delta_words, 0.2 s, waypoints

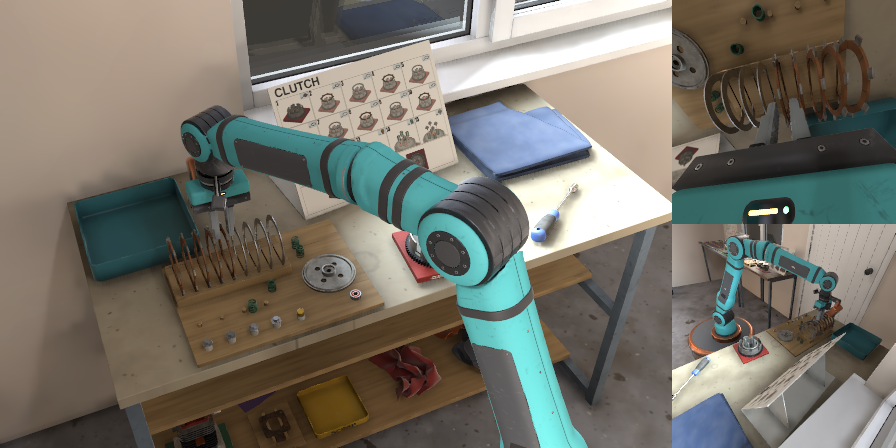R -246 975 1130, -2 100 -1, -92 -2 -40, 16. Camera 1103, -2 65 76, 100 2 0

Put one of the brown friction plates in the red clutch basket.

R right 1 away 1 close 16
